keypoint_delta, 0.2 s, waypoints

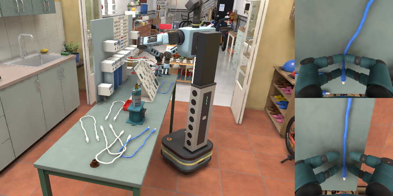R 222 724 2311, -1 100 0, 17 0 99, 22, tips 19 -19 109, 19 19 109, -19 19 109, -19 -19 109. L 127 698 2146, -1 100 1, 21 0 98, 0, tips 18 7 107, 19 -7 107, -19 -12 106, -19 10 107. Base. Camera 722, 1 40 92, 100 -3 0

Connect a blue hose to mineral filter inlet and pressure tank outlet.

R501512499498501502498500502t500500500i500500500m500500500r500500500 L500499500500501500500501500t500489490i500517485m500518484r500482484 B500500500
